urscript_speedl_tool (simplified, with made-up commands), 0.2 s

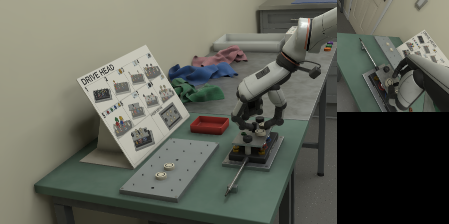R 207 515 1177, 0 99 14, -100 0 -1, 15, tips 24 40 155, 26 91 157, 9 63 90, -14 61 80, -32 59 72. Base. Camera 599, -3 35 94, 100 9 0

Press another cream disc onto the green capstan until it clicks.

speedl(in_tool([0.025, 0.101, -0.076, -0.01, 0.06, -0.13]), a=5)
rq_move(216)
set_thumb([0.005, -0.008, 0.000])
set_index([-0.005, 0.010, 0.000])
set_middle([0.000, -0.012, 0.040])
set_ring([0.001, -0.012, 0.034])
set_little([0.003, -0.007, 0.014])
set_base([0.000, 0.000, 0.00])
